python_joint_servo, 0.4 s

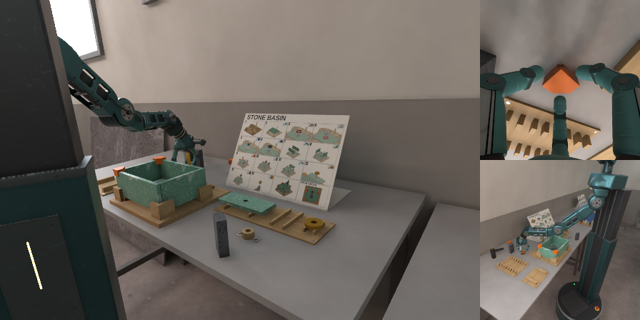R joints 41 39 45 -19 -49 -150, 488 -395 29, 0 0 -100, -44 90 0, 47, tips 0 -32 152, 28 16 152, -28 16 153. Torso joints 726. Base. Camera -738 -221 383, 91 -32 -26, -35 -94 -7
arm.servo_j([0.723, 0.689, 0.790, -0.330, -0.847, -2.612])
arm.gripper.move(0.047)
arm.move_thumb(0.000, -0.032, 0.152)
arm.move_index(0.028, 0.016, 0.152)
arm.move_middle(-0.028, 0.016, 0.153)
torso.move(0.726)
base.move(0.000, 0.000, 0.000)

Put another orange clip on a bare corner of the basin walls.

arm.servo_j([0.722, 0.699, 0.736, -0.345, -0.804, -2.591])
arm.move_middle(-0.027, 0.016, 0.153)
